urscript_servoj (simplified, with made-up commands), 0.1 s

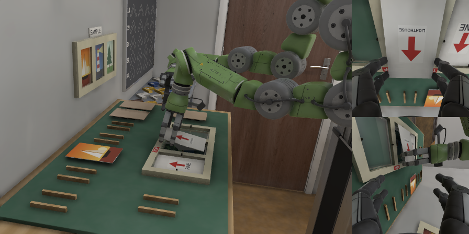R joints 27 10 65 12 122 -149 -43, 533 -200 145, 0 90 -43, 0 43 90, 108, tips 18 -62 147, 18 62 147, -18 62 147, -18 -61 147. L joints -32 -14 79 39 36 -119 -19, 489 -34 69, 16 0 -99, 1 100 0, 96, tips 18 57 147, 18 -55 146, -18 -56 147, -18 57 146. Torso joints 769. Base. Camera 352 924 489, 12 -93 -35, -99 -15 7
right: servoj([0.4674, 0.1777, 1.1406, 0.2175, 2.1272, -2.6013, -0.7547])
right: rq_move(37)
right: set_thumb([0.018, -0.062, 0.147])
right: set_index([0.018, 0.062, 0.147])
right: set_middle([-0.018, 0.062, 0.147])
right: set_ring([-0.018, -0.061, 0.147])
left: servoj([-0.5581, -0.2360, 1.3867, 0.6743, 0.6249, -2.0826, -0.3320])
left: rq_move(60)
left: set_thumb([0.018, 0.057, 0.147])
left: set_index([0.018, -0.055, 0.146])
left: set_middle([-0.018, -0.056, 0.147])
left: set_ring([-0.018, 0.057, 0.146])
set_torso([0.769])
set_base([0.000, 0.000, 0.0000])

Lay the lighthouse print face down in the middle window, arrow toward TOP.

right: set_index([0.018, 0.061, 0.146])
right: set_ring([-0.018, -0.062, 0.147])
left: servoj([-0.5626, -0.2331, 1.3840, 0.6714, 0.6175, -2.0826, -0.3251])
left: rq_move(90)
left: set_thumb([0.018, 0.054, 0.148])
left: set_index([0.018, -0.048, 0.147])
left: set_middle([-0.018, -0.050, 0.148])
left: set_ring([-0.018, 0.048, 0.147])
set_base([0.000, 0.000, -0.0001])
